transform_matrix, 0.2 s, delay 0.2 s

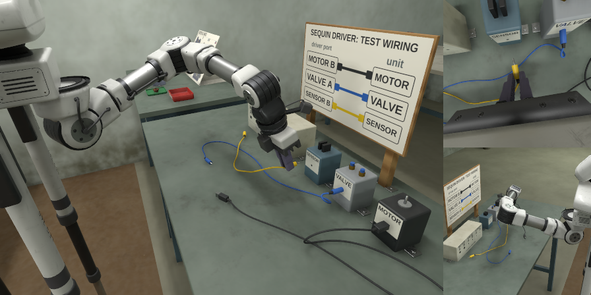R 708 -242 86, 34 -1 -94, -1 -100 1, 11. Base. Camera 312 -751 484, 35 81 -48, 90 -42 -6
matrix: 0.940 -0.007 0.342 0.708 -0.003 -1.000 -0.011 -0.242 0.342 0.009 -0.940 0.086; gripper: 0.011
base: 0.000 0.000 0.000

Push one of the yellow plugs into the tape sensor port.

matrix: 0.930 -0.080 0.358 0.739 -0.075 -0.997 -0.029 -0.268 0.359 0.000 -0.933 0.080; gripper: 0.000
